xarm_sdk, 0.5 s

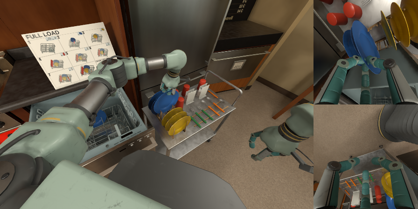R 402 -290 440, 0 0 -100, -1 100 0, 34, tips 0 -25 146, 22 12 146, -21 12 147. L 631 149 429, 13 16 -98, -62 -76 -21, 1, tips 0 10 146, 7 -5 144, -6 -5 144. Base. Head 20 48. Camera 101 26 918, 63 23 -75, 34 -94 0
right.set_servo_cartesian([401.9, -290.3, 440.2, 179.8, 0.1, -179.7])
right.set_gripper_position(202)
right.move_thumb(0.0, -25.2, 146.4)
right.move_index(21.6, 12.4, 146.4)
right.move_middle(-21.3, 12.1, 146.9)
left.set_servo_cartesian([630.8, 149.1, 428.8, -167.9, -0.1, -39.3])
left.set_gripper_position(8)
left.move_thumb(0.0, 10.0, 145.7)
left.move_index(6.7, -4.9, 143.7)
left.move_middle(-5.8, -4.8, 144.3)
base.move(0.0, 0.0, 0.0)
head.move(20.0, 47.9)

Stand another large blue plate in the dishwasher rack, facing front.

right.set_servo_cartesian([402.0, -290.4, 440.1, 179.8, 0.1, -179.7])
right.set_gripper_position(204)
right.move_thumb(0.0, -25.1, 146.5)
right.move_index(21.7, 12.7, 147.0)
right.move_middle(-21.7, 12.2, 147.0)
left.set_servo_cartesian([630.8, 149.0, 494.9, -168.0, 0.0, -39.2])
left.set_gripper_position(0)
left.move_thumb(0.0, -2.0, 138.8)
left.move_index(-1.0, 1.9, 138.5)
left.move_middle(3.7, 4.6, 137.2)
base.move(0.1, -0.1, 0.0)
